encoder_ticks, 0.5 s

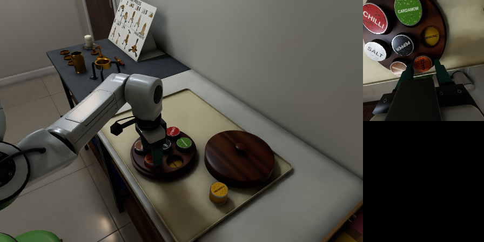R joints 102 58 -118 130 48 -91 35, 623 -192 921, 1 0 -100, 0 -100 0, 56. Torso joints 569. Base. Camera 419 -668 1469, 42 65 -63, 84 -54 0
3207,2711,706,3524,2600,1007,2448,56,569,0,0,2048

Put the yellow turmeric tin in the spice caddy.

3150,2749,828,3377,2695,1041,2328,63,569,0,0,2048
